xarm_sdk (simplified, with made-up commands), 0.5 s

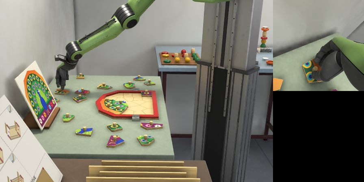R 361 -631 819, 14 -2 -99, -31 -95 -2, 22, tips 15 28 125, 24 65 126, 6 65 126, -10 40 66. Base. Camera 1354 793 1404, -69 -64 -34, -68 73 1
arm.set_servo_cartesian([361.2, -631.2, 818.9, -178.7, -7.9, -18.1])
arm.set_gripper_position(191)
arm.move_thumb(15.4, 28.3, 124.7)
arm.move_index(24.1, 64.6, 125.8)
arm.move_middle(6.0, 65.2, 125.7)
arm.move_ring(-9.7, 40.3, 66.0)
base.move(0.0, 0.0, 0.0)

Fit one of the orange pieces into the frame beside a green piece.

arm.set_servo_cartesian([360.9, -630.8, 808.0, -177.7, -8.1, -18.2])
arm.set_gripper_position(0)
arm.move_thumb(14.5, 37.8, 124.7)
arm.move_index(23.2, 51.9, 125.9)
arm.move_middle(6.0, 53.5, 125.8)
